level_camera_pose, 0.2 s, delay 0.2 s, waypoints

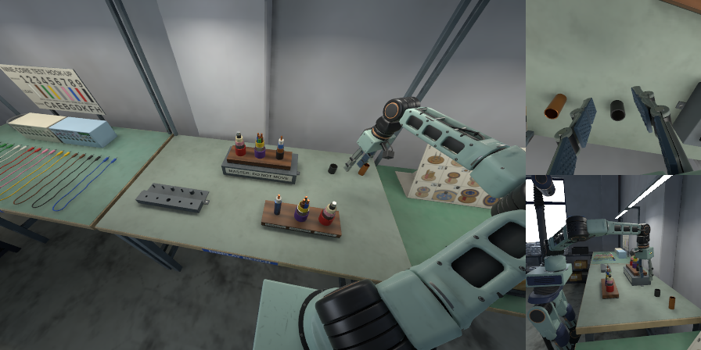R 398 532 541, -5 99 16, -94 1 -34, 58. Base. Head 10 48. Camera 1553, 0 74 67, 100 0 0
R599633385495599516406501466058 B500500500 E500500

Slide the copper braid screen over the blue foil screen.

R619638400495598520404501473058 B500501500 E501500
